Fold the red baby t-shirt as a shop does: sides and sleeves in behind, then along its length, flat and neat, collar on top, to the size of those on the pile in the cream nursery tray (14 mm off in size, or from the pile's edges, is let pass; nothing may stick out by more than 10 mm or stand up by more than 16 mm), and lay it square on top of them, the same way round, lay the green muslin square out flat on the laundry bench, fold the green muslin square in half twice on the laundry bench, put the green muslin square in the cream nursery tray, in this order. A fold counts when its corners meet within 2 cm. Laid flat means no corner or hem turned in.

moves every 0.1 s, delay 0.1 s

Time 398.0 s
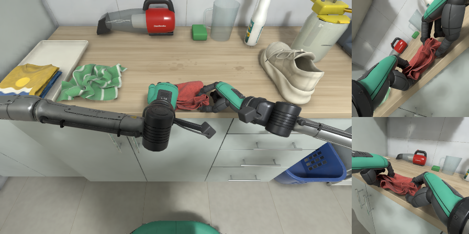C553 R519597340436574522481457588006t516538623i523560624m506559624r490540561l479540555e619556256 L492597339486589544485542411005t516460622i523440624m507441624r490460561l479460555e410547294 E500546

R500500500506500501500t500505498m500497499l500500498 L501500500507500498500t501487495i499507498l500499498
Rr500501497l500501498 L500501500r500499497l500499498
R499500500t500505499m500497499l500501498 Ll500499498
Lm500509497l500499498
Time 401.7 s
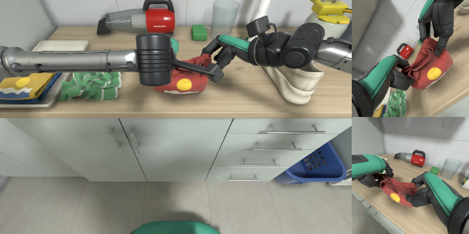C552 R518570351440580504479480596005t516538624i524558625m506558625r490543556l478542551e617539269 L492572350485592537484535408004t516461623i523441625m507442625r490457556l478458551e410535296 E500546

R500483504494500499500e496490508 L500484504496500501500
R500484503494500498500i499496499 L500485503496500501500
R500486502495500498500 L500486502496500501500
R500488502496501499500 L500488501497500501500
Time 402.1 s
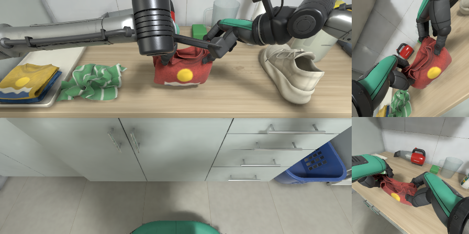C553 R519563352442581496478489597005t516538624i524558625m506558625r490543556l478542551e615535273 L492564352484594531484528406004t516461623i523441625m506442625r490457556l478458551e411531296 E500546

R500490501496500499500 L500490500497500500500
R500494500 L500494500
Le501496500
R500499500
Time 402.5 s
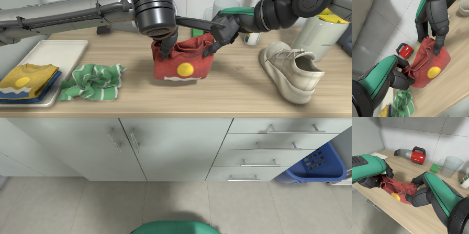C553 R519559352443582492478495597005t515537624i524558625m506558625r490543556l478542551e614533275 L492560352484595527483524404004t516461623i523441625m506442625r490457556l478458551e412529297 E500546

hold
hold
hold
hold
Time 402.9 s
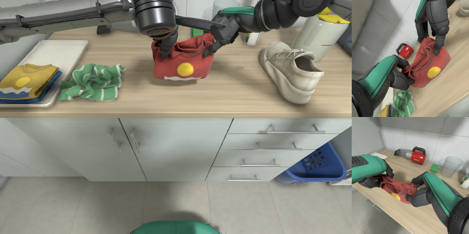C553 R519559353443582492478495597005t515537624i524558625m506558625r490543556l478542551e614533275 L492560352484595527483524404004t516461623i523441625m506442625r490457556l478458551e412529297 E500546

R497497497500502500500 L497496499500501501500
R494493495500504500500 L494493498500503501500
R492490494499505500500 L491490498500504500500
R490488492499505500500 L490489497499505500500
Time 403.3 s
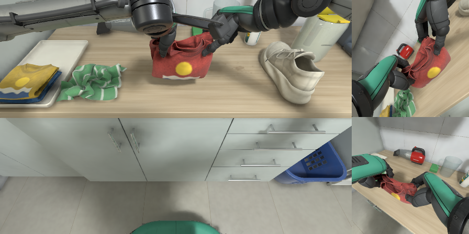C553 R517558352443582493481495598005t515538624i524558625m506558625r490543556l478542551e613533275 L491559352483595527481524405004t516461623i523441625m506442625r490457556l478458551e410528296 E500546

R489488491499505500500 L489489497499506501500
R488488490499506500500 L488489496500506501500
R487489490499506500500 L488489496500506501500
R486490489499506500500 L487490495499507501500
